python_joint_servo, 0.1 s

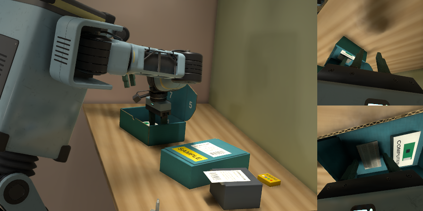R joints 101 9 -105 79 80 -72 82, 504 -9 831, 6 -1 -100, 16 99 0, 72. L joints 104 48 -88 88 94 -74 -32, 562 257 946, 9 -25 -97, 94 35 0, 37. Torso joints 456. Base. Camera -708 -1408 1444, 63 73 -27, 77 -64 7
right.servo_j([1.767, 0.159, -1.826, 1.383, 1.403, -1.259, 1.436])
right.gripper.move(0.072)
left.servo_j([1.813, 0.842, -1.541, 1.533, 1.638, -1.287, -0.550])
left.gripper.move(0.037)
torso.move(0.456)
base.move(0.000, 0.000, 0.000)

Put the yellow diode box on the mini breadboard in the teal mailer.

right.servo_j([1.832, 0.187, -1.774, 1.447, 1.447, -1.333, 1.448])
